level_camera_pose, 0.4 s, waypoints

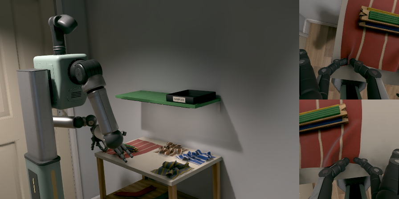R -227 682 1860, 26 93 25, 62 4 -78, 9, tips 0 -8 145, 23 103 129, 0 18 147, -23 100 132. L -344 684 1987, 27 94 22, 75 -6 -65, 4, tips 0 10 144, 23 -101 130, 0 -12 145, -23 -100 131. Base. Camera 701, -1 18 98, 100 6 0
R443671715526593525562504422009t500500500i500500500m500500500r500500500 L414671747527594522575494435004t500500500i500500500m500500500r500500500 B500500500

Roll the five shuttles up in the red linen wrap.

R444671714525593525562504422048t500475500m500517500r500502498 L414671747526594522575495434007t500501499i500501500r500501501
